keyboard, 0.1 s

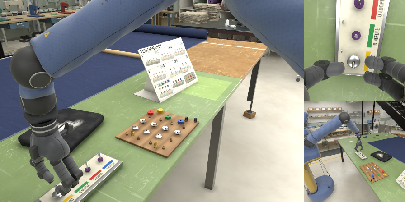R -265 507 522, 0 100 0, 87 0 -49, 33, tips 0 -28 159, 15 27 160, -15 28 160. Base. Camera 1422, 0 43 90, 100 0 0

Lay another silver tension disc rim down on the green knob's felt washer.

> d15 r4 w16 q1 x1
